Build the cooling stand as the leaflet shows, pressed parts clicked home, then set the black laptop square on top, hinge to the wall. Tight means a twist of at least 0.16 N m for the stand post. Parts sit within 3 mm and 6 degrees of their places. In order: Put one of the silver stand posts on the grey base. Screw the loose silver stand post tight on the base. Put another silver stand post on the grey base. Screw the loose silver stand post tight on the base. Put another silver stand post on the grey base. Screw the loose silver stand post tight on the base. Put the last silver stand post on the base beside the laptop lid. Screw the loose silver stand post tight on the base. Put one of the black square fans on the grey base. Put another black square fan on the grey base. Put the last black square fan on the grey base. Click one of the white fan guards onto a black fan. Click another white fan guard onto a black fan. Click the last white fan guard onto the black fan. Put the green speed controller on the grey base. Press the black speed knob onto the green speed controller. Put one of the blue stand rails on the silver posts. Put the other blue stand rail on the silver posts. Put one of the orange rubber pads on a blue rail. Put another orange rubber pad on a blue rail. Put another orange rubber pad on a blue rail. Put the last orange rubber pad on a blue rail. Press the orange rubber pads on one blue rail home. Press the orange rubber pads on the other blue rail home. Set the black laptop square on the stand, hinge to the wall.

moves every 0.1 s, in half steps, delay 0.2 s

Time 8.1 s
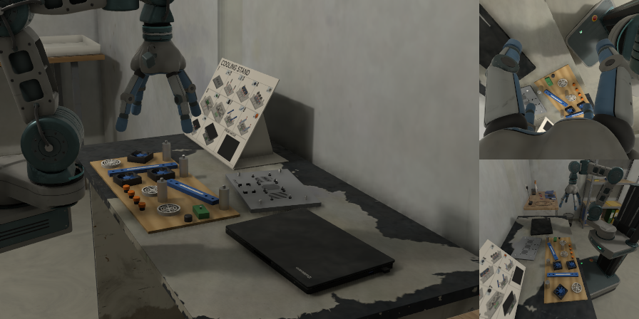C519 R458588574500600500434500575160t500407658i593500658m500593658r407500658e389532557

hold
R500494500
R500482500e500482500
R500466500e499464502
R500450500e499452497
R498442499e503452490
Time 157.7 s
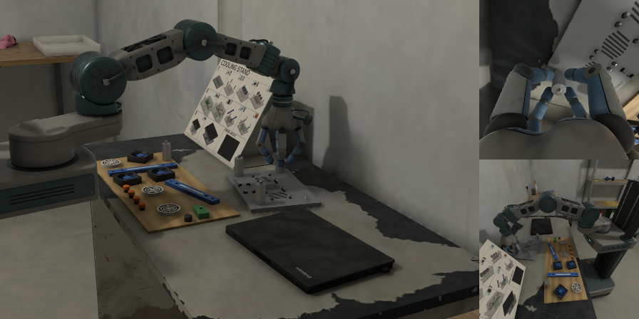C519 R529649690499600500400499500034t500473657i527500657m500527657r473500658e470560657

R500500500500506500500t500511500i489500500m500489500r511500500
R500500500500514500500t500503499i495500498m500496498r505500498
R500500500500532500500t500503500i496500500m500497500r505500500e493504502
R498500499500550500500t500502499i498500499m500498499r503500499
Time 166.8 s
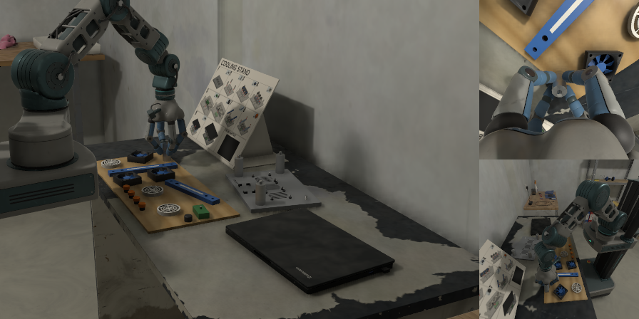C519 R444652721500600501456499590021t500480657i521500657m500520657r481500657e412538677

R507452492500498500500
R537448457500488500500i487500494m500487494r512500494e503470463
R570462420498478499500
R590480399499474502500t500510495i485500493m500485493r514500493
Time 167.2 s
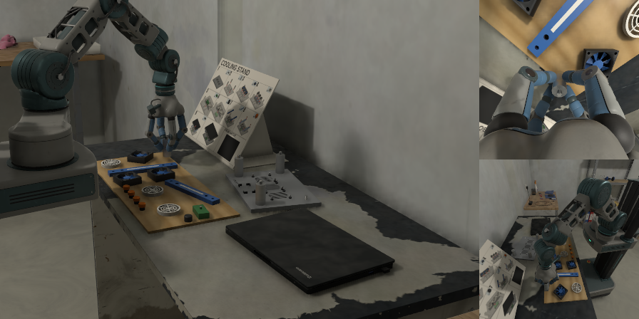C519 R445646720501600501455499589021t500480657i521500657m500520657r481500657e411534673

R596492392499472502500t500511495i483500492m500484492r516500492
R596500390500470500500i482500491m500483491r516500491
R596500392498470499500
R598500393498470499500t500511495e559502454
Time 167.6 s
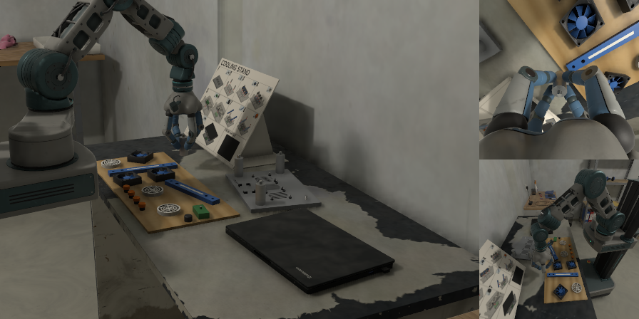C519 R463642699500600501438499579020t500480657i521500657m500520657r481500657e422530662

R599500395498470499500e561506455
R604500399500472500500e565514454
R610500405500472500500e575516455
R616502414500470500500
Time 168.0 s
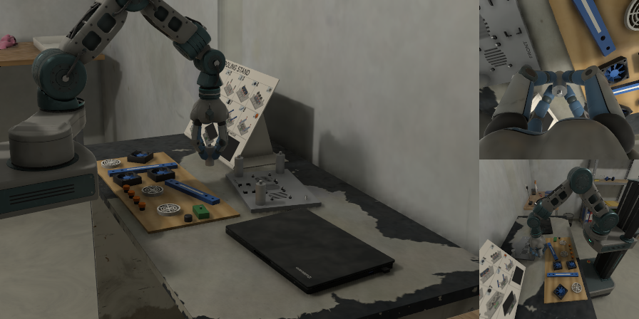C519 R484642677500600500423500564020t500480657i521500657m500520657r482500656e436531653

R622502422501470498500
R623500426501470498500
R623500426501472498500
R622500428500472500500
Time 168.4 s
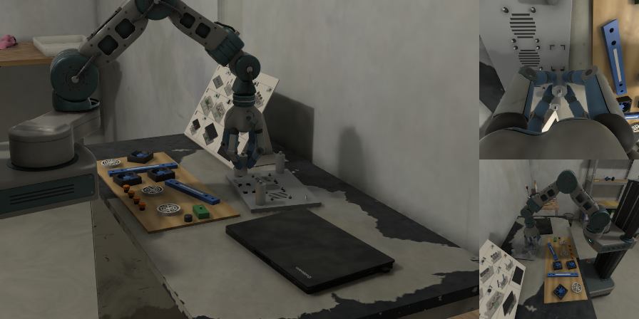C519 R508643659500600501411499546020t500480657i521500657m500520657r482500656e454536643

R615500430500474500500
R599500442501476498500e565548460
R579500452501482496500
R552500469501488498500
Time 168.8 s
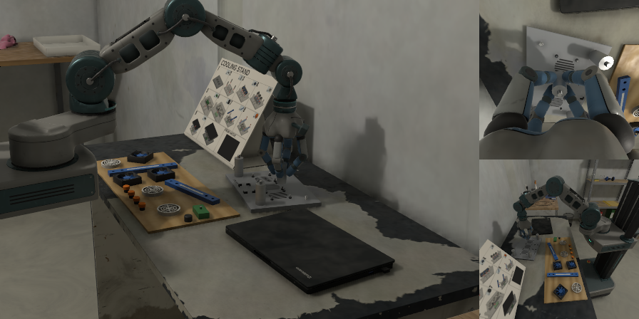C519 R533643644499600500404499527020t500480657i521500657m500520657r482500656e471546634

R531500481501492498500
R515500492
hold
hold
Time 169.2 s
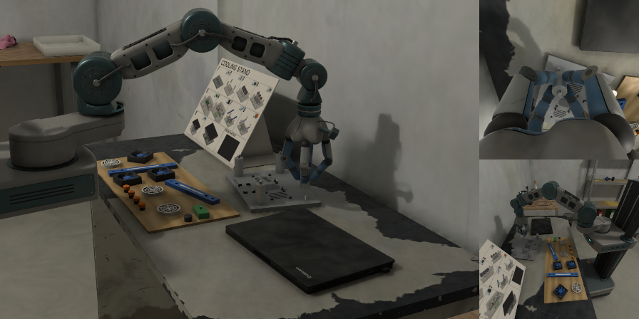C519 R543643638500600501402500519020t500480657i521500657m500520657r482500656e477551630

hold
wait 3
R500502500
R500506500498500499500
R499510502
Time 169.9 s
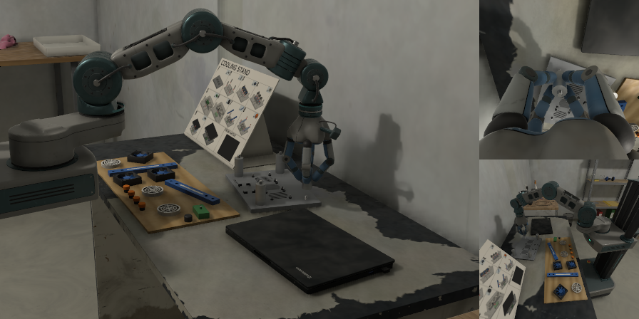C519 R543643638500600501402500519020t500480657i521500657m500520657r482500656e477551630

R499512502497500501500
R500512500
R501510498
R500510500
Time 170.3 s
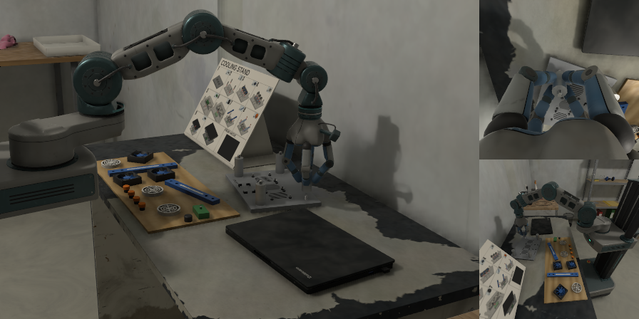C519 R543645638500600499402500519020t500480657i521500657m500520657r482500656e477552631

R499510502
R500512500
R500512500
R498512499
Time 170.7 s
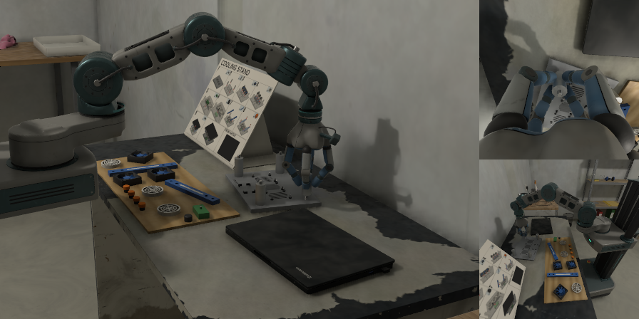C519 R543647638500600499402500519020t500480657i521500657m500520657r482500656e478553631

R500510500
R500510500
R500500500
hold
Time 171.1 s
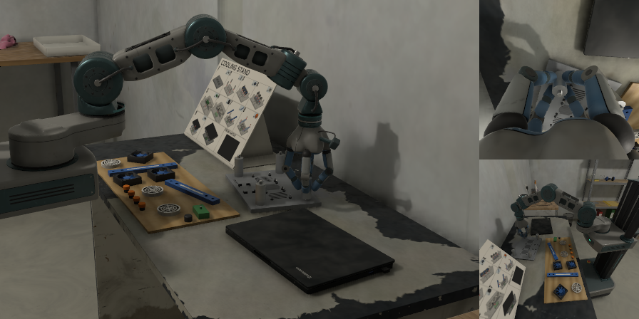C519 R543649638500600499402500519020t500481657i521500657m500520657r482500656e478554631

Ri483499492m501483492r516499492
Ri483499492m501483492r516499492
Ri482499492m501483492r516499492
Ri482499492m501483492r516499492
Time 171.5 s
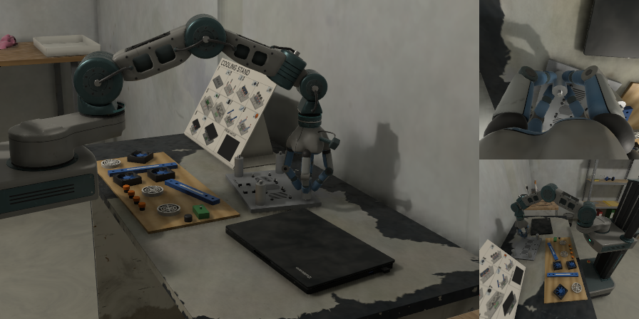C519 R543649638500600499402500519020t500480657i521500657m500520657r481500656e478554631

Ri482499491m501483491r516499492
R500500500500506500500i482499491m501483491r516499492
R500500500500514500500i482499491m501483491r516499492
R500500500500546500500i483499491m501483491r516499492
R500500500500582500500i482499491m501483491r516499492
R500500500501602498500i482499491m501483491r516499492
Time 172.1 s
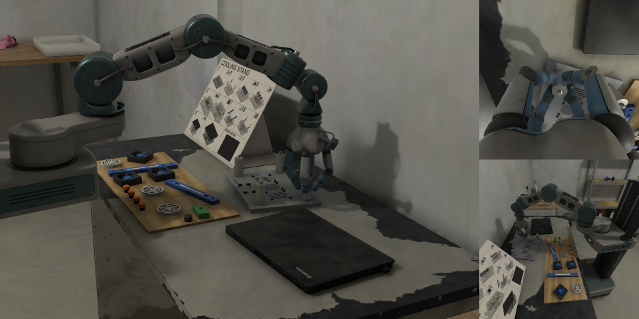C519 R543649638500600499406500533020t500480657i521500657m500520657r481500656e478554631

R500500500501606498500i482499491m501483491r516499492
R500500500500606500500i482499491m502483491r516499492e494514504
R500500500500606500500i483499491m502483491r516499492
R500500500500608500500i483499491m502483491r516499492
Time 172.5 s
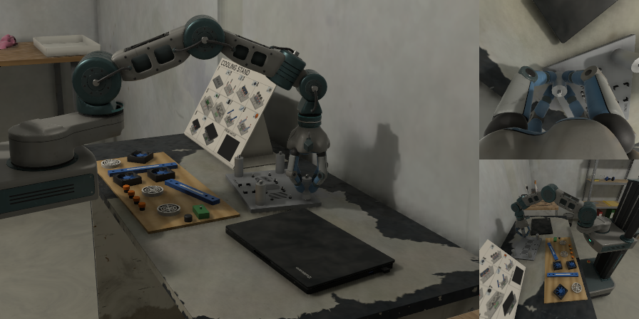C519 R543649638500600500453500589020t500480657i521500657m500520657r481500656e477555631

R499500502500608500500i483499491m502483491r516499492
R499500502500606500500i483499492m502483492r516499492
R499500502500606500500i483499492m502483492r516499492
R499500502500606500500i483499491m502483491r516499491e497510503
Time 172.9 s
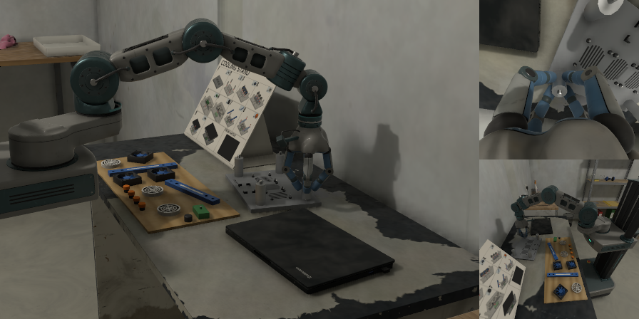C519 R543649638500600499529500596020t500480657i521500657m500519657r481500657e477557632

R499500502500606500500i483499491m502483491r516499491
R499500502500606500500i483499491m502483491r516499492
R501500503500606500500i483499492m502483492r516499492
R501500503501606498500i483499492m502483492r516499492e492512504
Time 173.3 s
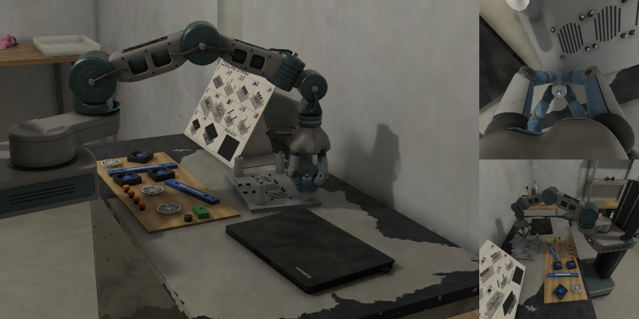C519 R543650638500600499587501549020t500480657i520500657m500519657r481500656e476558632

R501500503501606498500i483499491m502483491r516499491
R501500503501606498500i483499491m502483491r516499491
R501500503500606500500i483499491m502483491r517499491
R501500503500606500500i483499492m502483492r516499492
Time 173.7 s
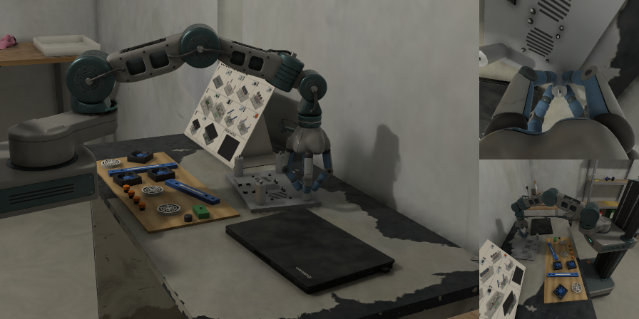C519 R543650638500600500597500475020t500480657i520500657m500519657r481500656e475560633

R501500503500606500500i483499492m502483492r516499492e499512502
R501500503501606498500i483499492m501483492r516499492
R503500503499606497500i483499492m501483491r517499492
R503500503498606499500i483499492m501483491r517499492
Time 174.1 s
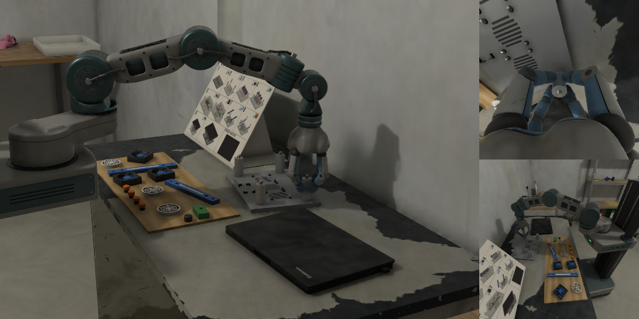C519 R543650638500600500552500415020t500480657i520500657m500520657r481500657e475561633

R503500503500606500500i483499492m501483491r517499492
R501500503501606498500i483499491m501482491r517499491e497508501
R502500501501606498500i483499491m501482491r517499491
R502500501499606497500i483499491m501482491r517499491
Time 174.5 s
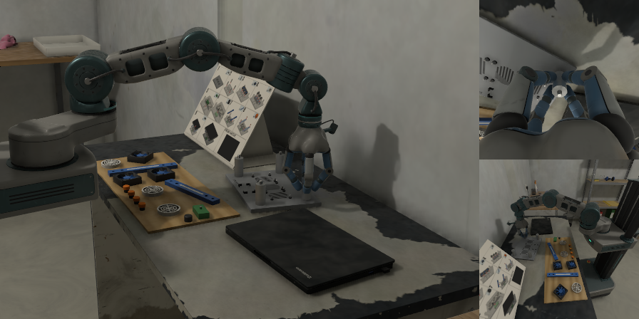C519 R543650638499600500478499402020t500481657i520500657m500520657r481500657e475562633

R502500501499606497500i483499491m501482491r516499491e496512505
R502500501501606498500i483499491m501482491r516499491
R502500501500602500500i483499491m501482491r516499492
R502500501500568500500i482499491m501482491r516499492
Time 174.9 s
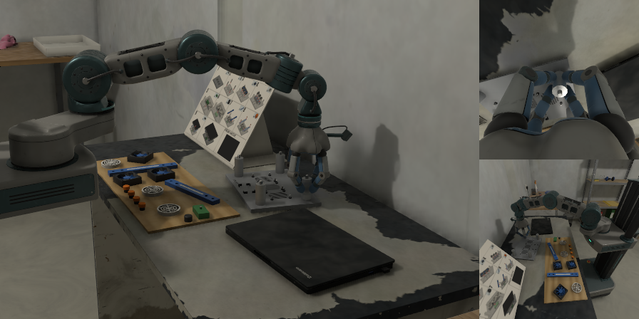C519 R543650638500600500417500445020t500481657i521500657m500520657r481500657e474564634

R502500501500528500500i482499491m501482491r516499492
Ri482499491m501482491r516499492
Ri482499491m501482491r516499492
Ri482499491m501482491r516499492
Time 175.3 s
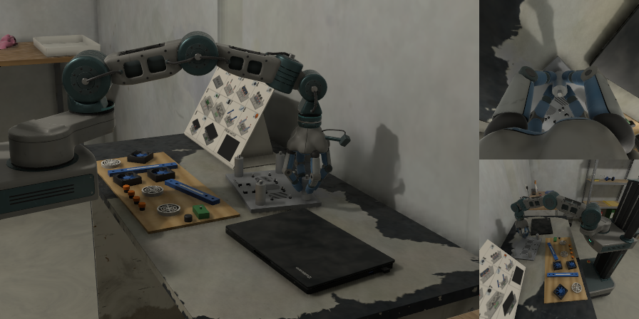C519 R543650638499600500404499473020t500481657i521500657m500520657r481500657e474564634

R502502501500496500500t500506497i490499495m501490495r509499495
R502502501500492500500t500501500i499500500m500499500r501500500
R502502501500470500500t500498500i502500500m500502500r498500500
R500502500500432500500t500496500i504500500m500504500r496500500
R501502498500404500500t500494500i505500500m500505500r494500500e500498500
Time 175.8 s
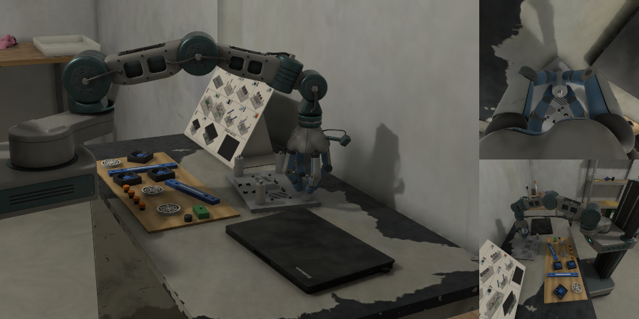C519 R543650638499600500405499468022t500480657i522500658m500521658r480500657e474564634

R501500498500394500500m500505499r494500500
R500498500500392500500m500503500
R500500500502392501500
R501500498502392501500t500499500e499498496
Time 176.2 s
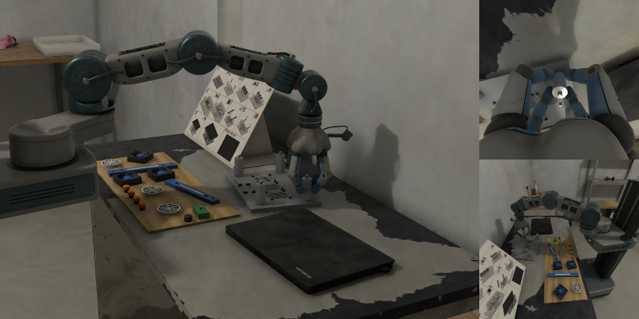C519 R543650638500600499446499416033t500474657i527500658m500526657r475500657e474563634

R501500498500392500500
R499498502500392500500r500500501
R499498502499392502500
R499500497499392502500
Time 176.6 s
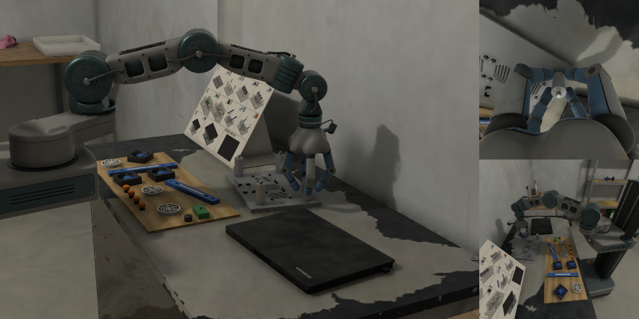C519 R543650638500600500521500402035t500473657i527500658m500527658r473500657e475562633

R500500500500392500500e500496500
R500500500500392500500
R500500500500392500500
R501500498499392502500
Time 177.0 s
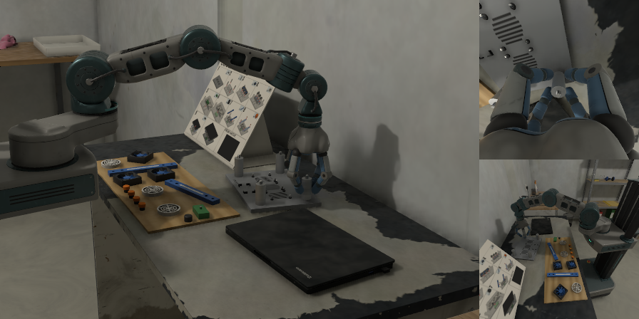C519 R543650638500600500583500445035t500473657i527500658m500527658r473500658e475560633

R500500500499392502500e504496499
R500498500500392500500
R499498502502392501500
R500498500499392502500e504496499
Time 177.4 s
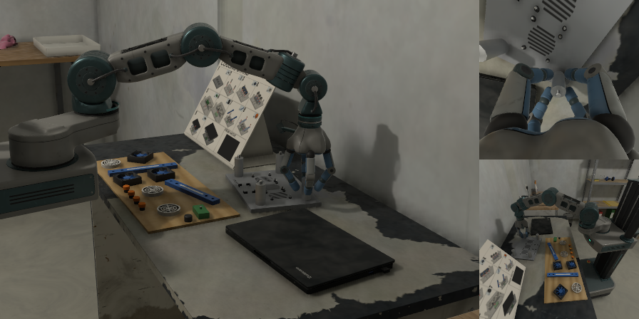C519 R543650638500600499598500520035t500473657i527500658m500527658r473500658e476559633

R500500500499392502500
R500500500500392500500
R500500500500392500500
R500500500500392500500e502500501
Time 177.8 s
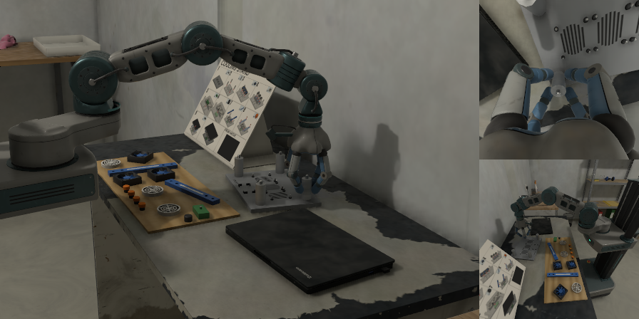C519 R543650638500600500556501583035t500473657i527500658m500527658r473500658e477557632

R500500500500392500500
R498500499500392500500
R501500498500394500500
R500500500500394500500
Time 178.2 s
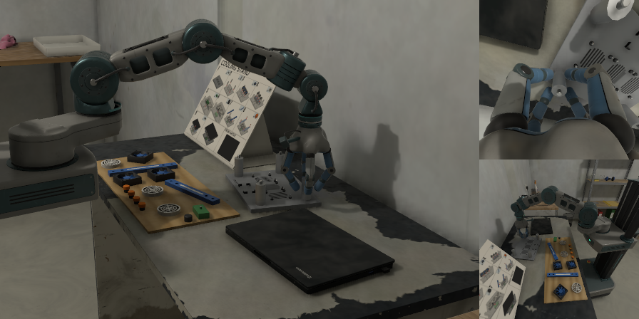C519 R543649638500600500481500598035t500473657i527500658m500527658r473500658e477556632

R500498500500392500500
R500498500500392500500e503496499
R500500500499392502500
R499500502500412500500
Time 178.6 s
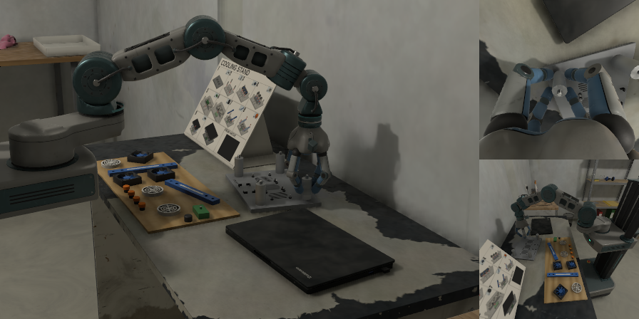C519 R543649638500600500417500556035t500473657i527500658m500527658r473500658e478554631

R500500500500452500500
hold
hold
hold
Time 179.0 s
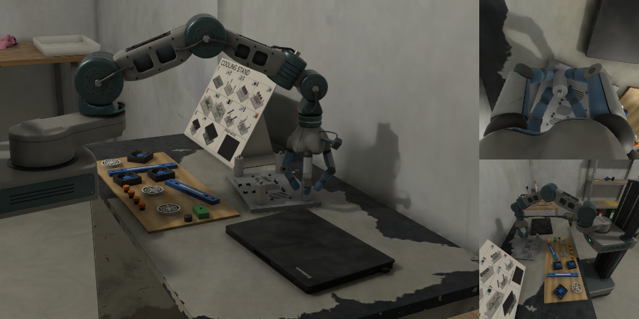C519 R543649638500600500400500509035t500473657i527500658m500527658r473500658e479554631

R500500500500506500500t500510500i489500500m500489500r511500500
R500500500500518500500t500511500i488500500m500488500
R500500500500552500500t500501500i497500499m500497499r504500499
R500500500500586500500t500503497i492500495m500492495r508500495
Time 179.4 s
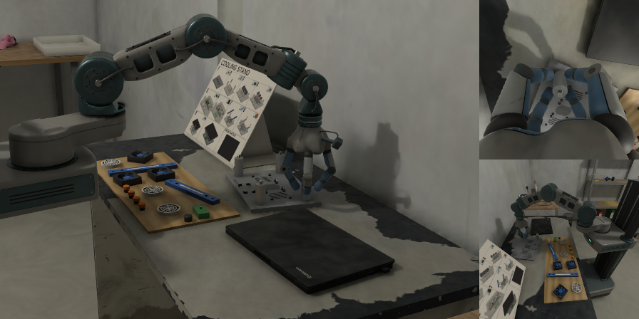C519 R543650638500600499401500513026t500478657i523500658m500523658r478500658e479554631

R500500500500606500500t500507495i485500491m500485491r514500491e492510504
R500498500499610497500t500511494i481500490m500482490r518500490
R500498500499610497500t500509496m500483492
R500498500500608500500i483500491m500484492
